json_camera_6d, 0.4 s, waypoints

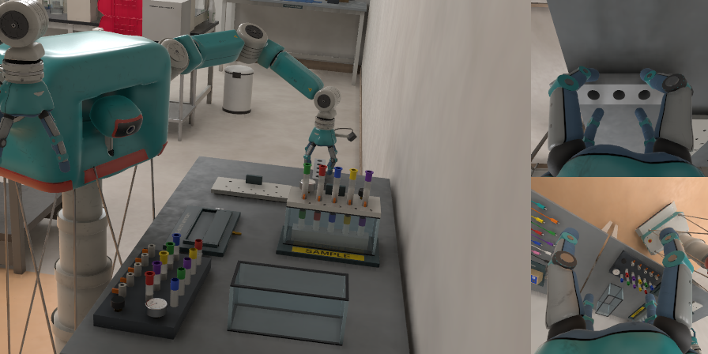R -382 -33 1082, -8 93 35, 38 -30 88, 126, tips 0 -73 123, 72 0 123, 0 72 123, -72 0 123. L 165 -33 2071, -9 93 36, 63 33 -71, 76, tips 0 45 123, 44 0 123, 0 -45 123, -44 0 123. Base. Camera 1555, 8 -93 -36
{"right": {"position": [-0.382, -0.033, 1.082], "rotation": [-0.922, -0.205, 0.327, 0.377, -0.299, 0.876], "gripper": 0.126, "thumb": [0.000, -0.073, 0.123], "index": [0.072, 0.000, 0.123], "middle": [0.000, 0.072, 0.123], "ring": [-0.072, 0.000, 0.123]}, "left": {"position": [0.165, -0.033, 2.071], "rotation": [0.775, -0.161, 0.611, 0.626, 0.329, -0.707], "gripper": 0.076, "thumb": [0.000, 0.045, 0.123], "index": [0.044, 0.000, 0.123], "middle": [0.000, -0.045, 0.123], "ring": [-0.044, 0.000, 0.123]}, "base": [0.000, 0.000, 0.000]}

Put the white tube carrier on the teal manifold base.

{"right": {"position": [-0.383, -0.033, 1.082], "rotation": [-0.922, -0.205, 0.327, 0.377, -0.299, 0.876], "gripper": 0.126, "thumb": [0.000, -0.073, 0.123], "index": [0.072, 0.000, 0.123], "middle": [0.000, 0.072, 0.123], "ring": [-0.072, 0.000, 0.123]}, "left": {"position": [0.165, -0.021, 2.076], "rotation": [0.775, -0.163, 0.610, 0.626, 0.329, -0.707], "gripper": 0.076, "thumb": [0.000, 0.044, 0.124], "index": [0.045, 0.000, 0.123], "middle": [0.000, -0.045, 0.123], "ring": [-0.045, 0.000, 0.123]}, "base": [0.000, 0.000, 0.000]}
